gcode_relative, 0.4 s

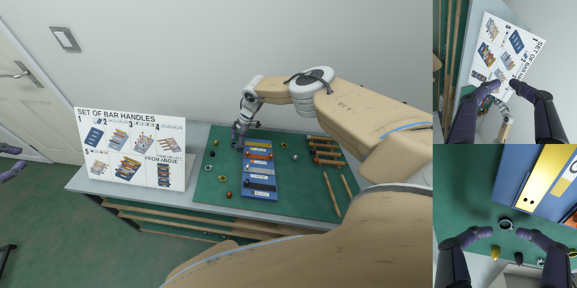R 512 -336 830, 7 22 -97, -96 29 0, 36, tips 0 -27 130, 0 25 131. L 462 272 1130, 55 -51 -67, 77 0 64, 14, tips 0 16 146, 0 -15 147. Base. Head -26 49. Camera 90 -33 1410, 59 -29 -75, -44 -90 0

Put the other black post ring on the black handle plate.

T1 G91 G1 X-0.8 Y0.2 Z-16.8 A-0.3 B0.3 C-2.6 S27.8
T1 M100 (thumb) 0.0 6.0 0.0
T1 M100 (index) 0.0 -5.0 0.1
T2 G91 G1 X-0.1 Y-0.3 Z0.1 A0.0 B0.0 C0.0 S13.7
